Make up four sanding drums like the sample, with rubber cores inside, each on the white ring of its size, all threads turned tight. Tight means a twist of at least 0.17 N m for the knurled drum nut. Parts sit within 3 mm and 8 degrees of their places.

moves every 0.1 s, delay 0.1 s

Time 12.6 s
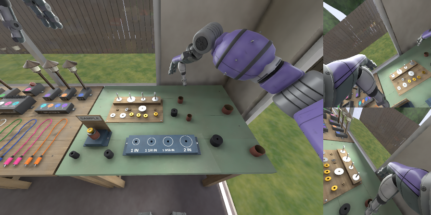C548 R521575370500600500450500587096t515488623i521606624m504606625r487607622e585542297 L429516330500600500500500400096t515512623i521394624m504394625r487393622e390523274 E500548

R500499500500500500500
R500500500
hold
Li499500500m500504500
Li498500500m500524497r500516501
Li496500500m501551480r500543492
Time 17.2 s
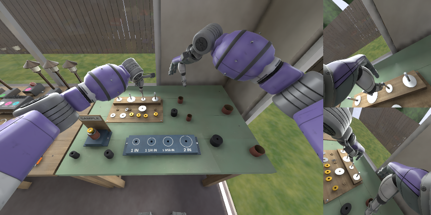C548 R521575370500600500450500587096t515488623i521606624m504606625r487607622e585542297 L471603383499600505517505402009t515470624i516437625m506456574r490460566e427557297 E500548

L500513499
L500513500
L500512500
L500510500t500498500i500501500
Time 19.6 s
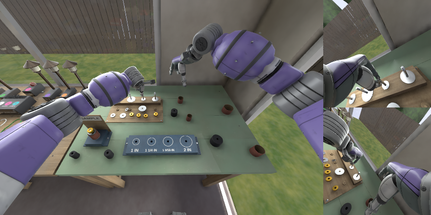C548 R521575370500600500450500587067t515489624i515599625m506544575r490540566e586542297 L470611383499600505517505402000t515461624i516444625m506456566r490459559e429560296 E500548

R497503502t500512501i500488500 L500489500
R495504502t500510500i500490500 L500487500
R494505502t500508500i500489500 L500486499
R493507503t500508500i500489500 L500486497500501500500
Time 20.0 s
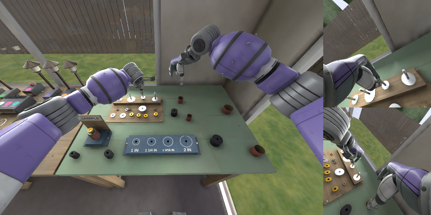C548 R519577371500600500450500587044t515504625i515583626m506543574r490540566e584542298 L471606383499600505517505402000t515461624i516444625m506456565r490458558e428558297 E500548

R491509504t500509500i500489500 L500489491500504500500
R489510505t500510500i500488500 L499492483500507500500e480497493
R487511505501500500500t500509500i500487500 L499494474500510500500e474498489
R485513506t500509500i500494500 L500494468500513500500t502494498e471499485
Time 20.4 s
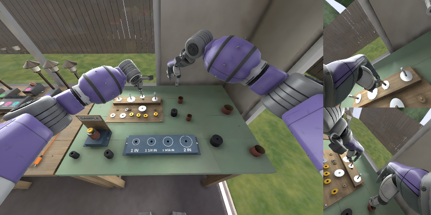C548 R515581372500600500450500587028t515514625i515570626m506543574r490540566e581544299 L470602377499600505510505401000t515461624i516444625m506456565r490458558e423557295 E500548

R485514506501500501500t500510500i500495500 L500496465499514500500e471500483
R484515507t500511500 L499497463499515500500e471499481
R485514507501500500500t500502499i500496499 L500498464500515500500e473498481
R484514507t501505498i501493498m500500498r500501498 L500498463500516500500
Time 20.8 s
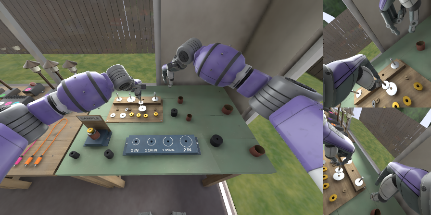C548 R508587375499600501450499587014t515525625i515564626m506543574r490540566e575546301 L470600362500600506488506401000t516461624i516444625m506456565r490458558e410557288 E500548

R484515506501500501500t500504500i500500499m500501500r500501500 L500500463499516500500
R484514507t500504500i500499500m500501500 L499499463499515500500
R485514507501500500500t500506499i500496499m500500498r500500498 L499500463499515499500
R485514506501500500500m500500497r500500497 L500500463499515499500
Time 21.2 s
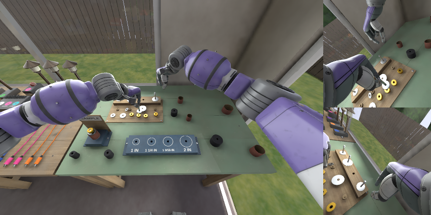C548 R501594379499600502450497587008t515530624i516560625m506544573r490541566e565549303 L470600344502600506463506407000t516461624i516444625m506456565r490458558e397556277 E500548

R486513506t500500501i500503501m500499501r500499501 L500501463499515500500
R487512506501500501500t499498501m500500502 L500501463499516500500
R489510505i499506501 L499502464499515500500
R490509504501500500500m500500501 L499502464500515500500e484489481
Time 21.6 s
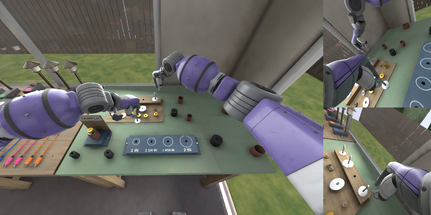C548 R495599381498600503450496587008t515530624i516562625m506544574r490540566e559552303 L470601328502600504443505418000t516461624i516444625m506456565r490458558e390553268 E500548

R491508504 L500503465500515500500
R493507503 L500503469499513500500
R495505503 L500504473499511500500
R495505502 L500505478499509500500
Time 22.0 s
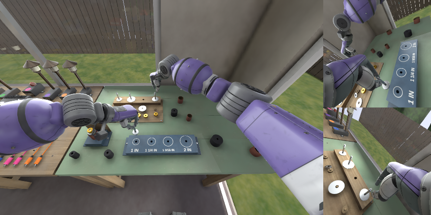C548 R492602383498600504450496586008t515530624i515563625m506544574r490540566e554552303 L470602314503600504428505431000t516461624i516444625m506456565r490458558e384549260 E500548

R496503501 L500505486499506500500
R498502501 L500505492500503500500
L500503497500501500500
L500501499
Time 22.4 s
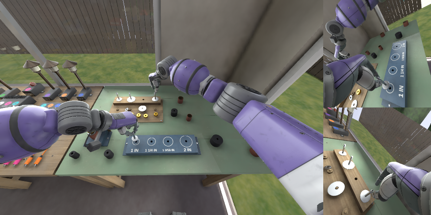C548 R491603383498600504450496587008t515530624i515563625m506544574r490540566e552553303 L470604309503600504424505436000t516461624i516444625m506456565r490458558e383549258 E500548

hold
hold
Lt500495499
hold
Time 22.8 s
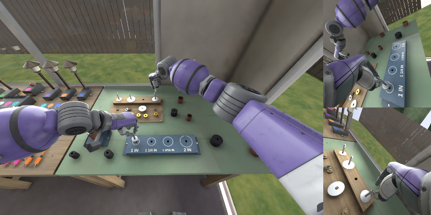C548 R491603383498600504450496587008t515530624i515563625m506544574r490540566e552553303 L470604309503600503424505435000t516461624i516444625m506456565r490458558e383549258 E500548

hold
hold
L500501500
R500502500501500501500 L500502500
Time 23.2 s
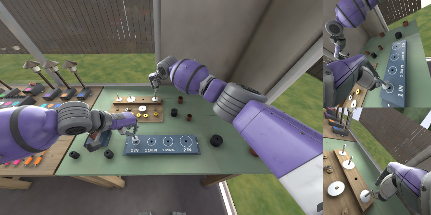C548 R491603383498600504450496587008t515530624i515563625m506544574r490540566e552553303 L470604310503600503424505435000t516461624i516444625m506456565r490458558e383549258 E500548

R500504499 L500504501500501499500
R500505499 L499504501
R500505500 L499504501
R500505500 L500503500
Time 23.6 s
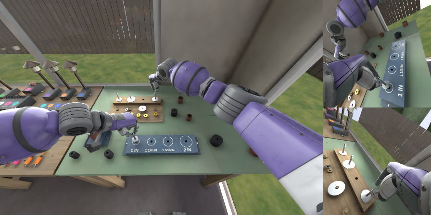C548 R491605383497600505450495586008t515530624i515563625m506544574r490540566e553554303 L470606310504600503423505436000t516461624i516444625m506456565r490458558e383550258 E500548

R500506500 L500503500
R500506500 L500502500
R500500500 L500500500
Lt500495498
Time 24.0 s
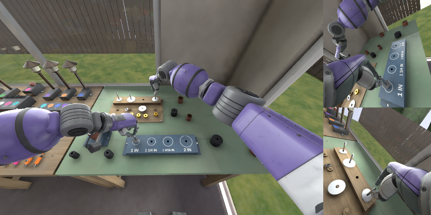C548 R491607383497600504450495586008t515530624i515563625m506544574r490540566e552555303 L470606310504600503423505436000t516459624i517447624m506456565r490458558e383550258 E500548

hold
hold
hold
hold
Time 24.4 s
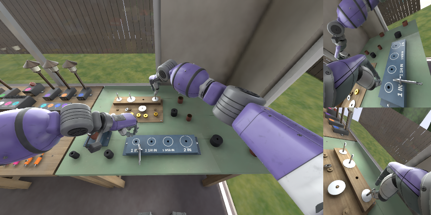C548 R491606383497600505450495586008t515530624i515563625m506544574r490540566e553554303 L470606310504600503423505436000t515458623i517447624m506456565r490458558e383550258 E500548

hold
R500503500 Lt500499500i499500500
R500506500 Lt500499501i500500501m500501510r500502508
R500509500
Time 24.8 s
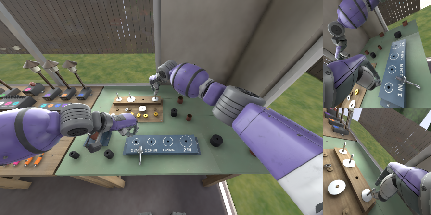C548 R491607383497600504450495587008t515530624i515563625m506544574r490540566e552555303 L470606310504600503423505436000t515459624i516446625m507457567r490459559e383550258 E500548

R500509500 Lt500498501i500502501
R500508500 Li500504500
R500506500t500503500i500499500 Lt500497499i500503499m500499500
R500504500t500505500i500497500 Lt501491497i502508497m500500497r500500498
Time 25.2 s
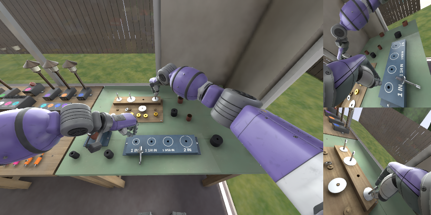C548 R491611383497600505450495586008t515530624i515563625m506544574r490540566e552556302 L470606310504600503423505436000t515459625i516447626m506457574r490460566e383550258 E500548

R500502500 Lt501493498i501505498r500500497
Rt500504500i500496500 Lm500500497r500500497
R500501500t500504500i500496500 Lm500500497r500500497
Rt500504500i500496500 Lt500494498r500499498
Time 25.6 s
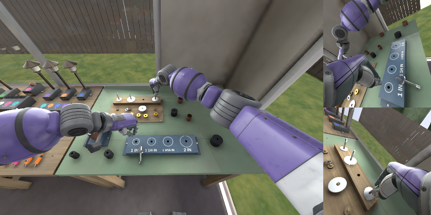C548 R491611383497600505450495586000t515536624i516559625m506544574r490540566e551557302 L470606310504600503423505436000t515458625i517447626m506457571r490460562e383550258 E500548

Rt500504500i500496500 Lt500495498i500504499m500500498
Rt500499500i500496500
Rt500503499i500497499m500500499r500500499
Rt501507497i501494497m500500497r500500497 Lt501496498
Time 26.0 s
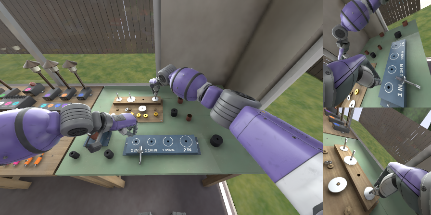C548 R491611383497600505450494586000t515537625i516557626m506543574r490540566e551557302 L470606310504600503423505436000t515458624i516446626m507457569r490459561e383550258 E500548

Rt501508497 L500500499500502500500t500500499i500500499m500500501r500500501
Rt501508498i501494498m500500497r500500497 L501501496501504501500t500508500i499493500m500500504r500501503
Rm500500497r500500497 L503502493502507502500t500513500i499489500m500500505r500501505
Rm500500497r500500497 L505502489504511502500i499490500m500500502
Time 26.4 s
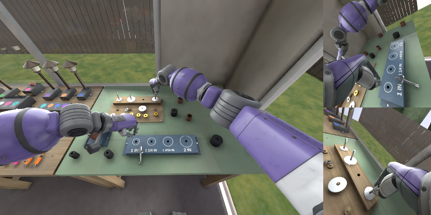C548 R491612383497600505450495586000t515538624i516556625m506544571r490540562e551557302 L470606308503600505419505441000t515464624i516441626m507457572r490460564e383550258 E500548

Rm500500497r500500497 L506503487505514502500m500500502
L506504485505515503500
Rm500500497r500501498 L506504484505517503500
L506504484505517503500
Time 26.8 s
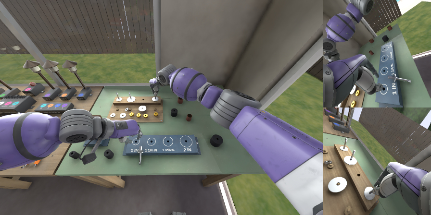C548 R491612383497600505450495586000t515538624i516556625m507544567r490540559e551557302 L473608302501599512408506462010t515471624i515436625m507457574r490460566e383550257 E500548

L506505484505517503500
Rm500501498r500501499 L507505484505517503500
L506506485505516503500
L506507486505515503500
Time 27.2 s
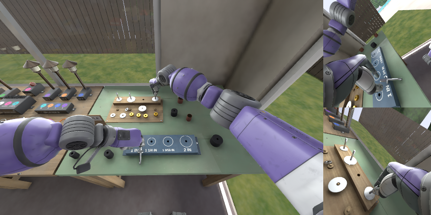C548 R491612383497600505450495586000t515538624i516556625m507545565r490542558e551557302 L476610296500598520401503486011t515471624i515435625m507457574r490460566e383551257 E500548

L505508487504513502500
L504508490503511502500
L503508493502507501500
L502507496501504501500
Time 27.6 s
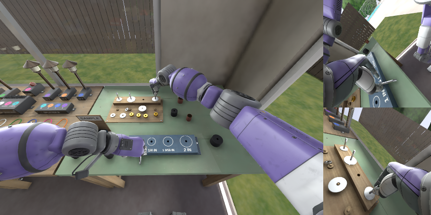C548 R491612383497600505450495586000t515538624i516556625m507545565r490542558e551557302 L477613291501597525400501503011t515471624i515435625m507457574r490460566e384552258 E500548

hold
L500501500t500499500
hold
hold
L500506500501500500500
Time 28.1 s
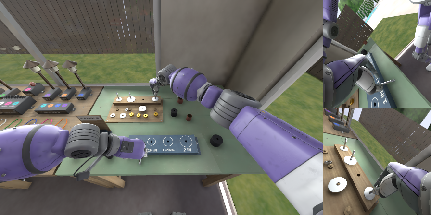C548 R491612383497600505450495586000t515538624i516556625m507545565r490542558e551557302 L478614291501597525400500504010t515471624i515435625m507457574r490460566e385553258 E500548

L500513501
L500517500500499500500
L500517500
L500515500
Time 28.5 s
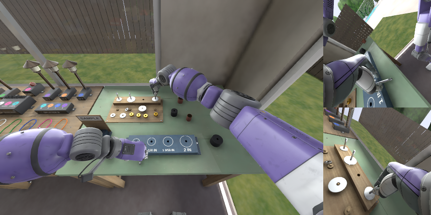C548 R491612383497600505450495586000t515538624i516556625m507545565r490542558e551557302 L478620291501597526400500503010t515470624i515435625m507457574r490460566e385555258 E500548

L500512500
L500508500
L500505500
hold
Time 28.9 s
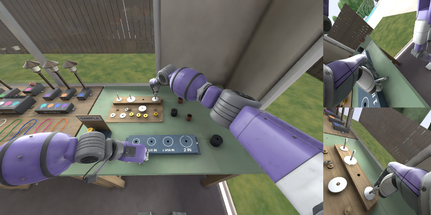C548 R491611383497600505450495586000t515538624i516556625m507545565r490542558e551557302 L478625291501597526400500503010t515470624i515435625m507457574r490460566e386557258 E500548

hold
Lt500498500i500502500
Lt500496500i500504500
hold
Lt500496500i500504500
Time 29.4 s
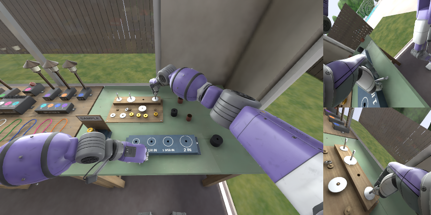C548 R491612383497600505450495586000t515538624i516556625m507545565r490542558e551557302 L478625291501597526400500503006t515468624i515438625m507457574r490460566e386558258 E500548

Lt500497500i501504500
Lt500497500i501504500
Lt500497500i501504500
Lt500496500i500504500
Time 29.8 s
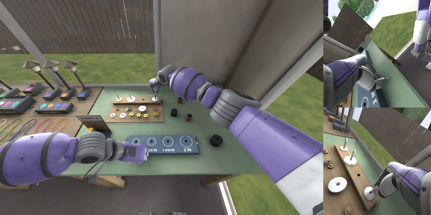C548 R491612383497600505450495586000t515538624i516556625m507545565r490542558e551557302 L478625291501597526400500503000t515464624i516443626m507457574r490460566e386558258 E500548

Lt500500501
Lt500497499i500504498
Lt501492497i502508497m500500497r500500497
Li501507497
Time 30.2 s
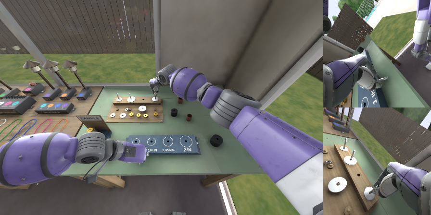C548 R491612383497600505450495586000t515538624i516556625m507545565r490542558e551557302 L478625291501597526400500503000t515464624i516445625m507457574r490460565e386558258 E500548

Lt501491497i501508498m500500497r500500497
Lm500500497r500500497
Lm500500497r500500497
Lm500500497r500500497
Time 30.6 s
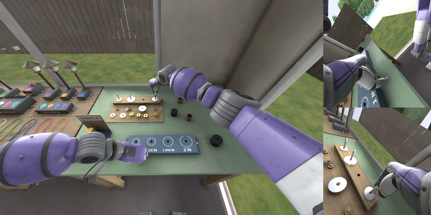C548 R491612383497600505450495586000t515538624i516556625m507545565r490542558e551557302 L478625291501597526400500503000t515463624i516445626m507456570r490460562e386558258 E500548

hold
Lm500500497r500499497
L500497500
L500493500
L500490500t501493498i501507497m500499498r500499499
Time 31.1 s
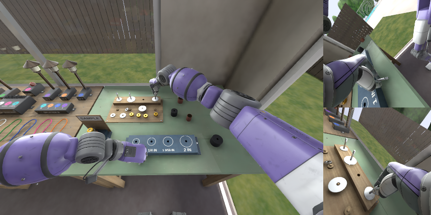C548 R491612383497600505450495586000t515538624i516556625m507545565r490542558e551557302 L478624291501597526400500503000t515463624i516445626m507456566r490459558e386557258 E500548

L500489500
L500489502500498499500r500499499
L499489504499496499500
L499491508497492498500e498494501
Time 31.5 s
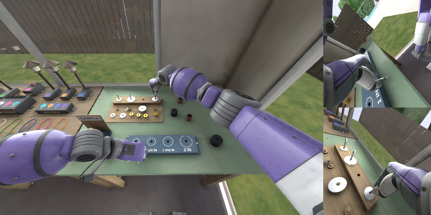C548 R491612383497600505450495586000t515538624i516556625m507545565r490542558e551557302 L478620291501597526400501502000t515463624i516445625m507455564r490458557e385556258 E500548

L499492511496488497500e499495502
L498494514496485496500
L497495515496483495500
L497496516496483495500
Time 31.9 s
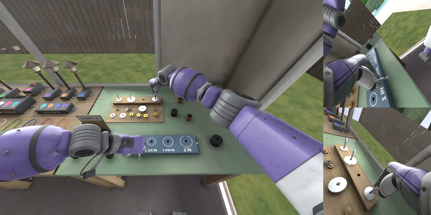C548 R491612383497600505450495586000t515538624i516556625m507545565r490542558e551557302 L477616296501598521401504485000t515463624i516445625m507455564r490458556e385554258 E500548

L497497516495483495500
L498497516495482495500
L498497516495482495500
L497498516495482495500
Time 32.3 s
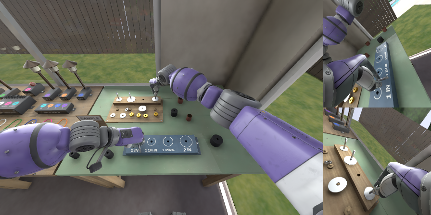C548 R491611383497600505450495586000t515538624i516556625m507545565r490542558e551557302 L476615302504599514409510460000t515463624i516445625m507455564r490458556e385555257 E500548

L497498516496483496500
L498499515496483496500
L498499515495483495500
L497500516495482495500
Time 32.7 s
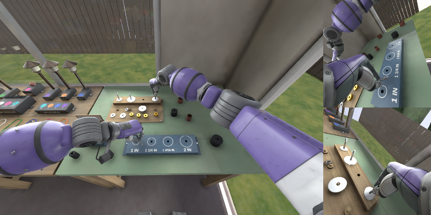C548 R491611383497600505450495586000t515538624i516556625m507545565r490542558e551557302 L475614309508599509424512437000t515463624i516445625m507455564r490458556e386558257 E500548

L497500516496482496500
L497500515496483496500
L497501515495483495500
L497502516495483495500
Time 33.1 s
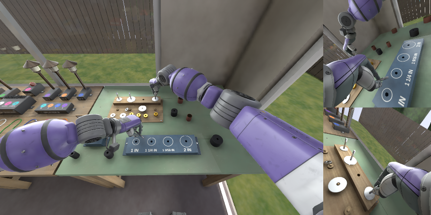C548 R491611383497600505450495586000t515538624i516556625m507545565r490542558e551557302 L474614316513599504444511418000t515463624i516445625m507455564r490458556e388561258 E500548

L497502516496483495500
L497503515496483496500
L497504515495482496500e507508506
L497505515495483495500
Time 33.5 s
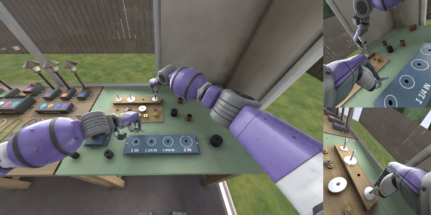C548 R491611383497600505450495586000t515538624i516556625m507545565r490542558e551557302 L473615322520598501468508406000t515463624i516445625m507455564r490458556e391566259 E500548

L497506515496484496500
L498508512496486497500
L498509509497489497500
L499510506498493498500
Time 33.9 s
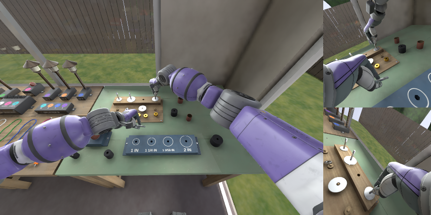C548 R491611383497600505450495586000t515538624i516556625m507545565r490542558e551557302 L472618329527596500494501400000t515463624i516445625m507455564r490458556e395570261 E500548

L499509503500496499500
L500505501500498500500
hold
hold
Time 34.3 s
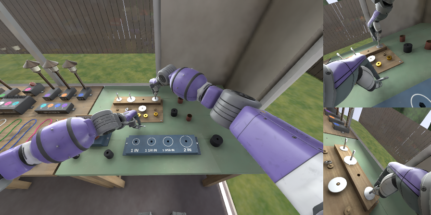C548 R491611383497600505450495586000t515538624i516556625m507545565r490542558e551557302 L472621330528596500500500400000t515463624i516445625m507455564r490458556e396572261 E500548

L500500500
L500501500
L500503500
Rt502507498r500501499 L500506500
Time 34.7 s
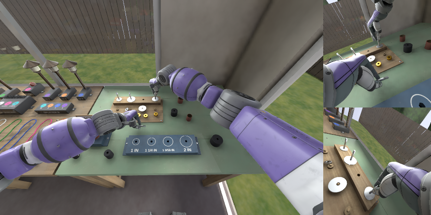C548 R491611383497600505450495586000t515538624i516556625m507545565r490542558e551557302 L472622330528596500500500400000t515463624i516445625m507455564r490458556e396572261 E500548

L500508500
L500508500
L500507500
L500506500
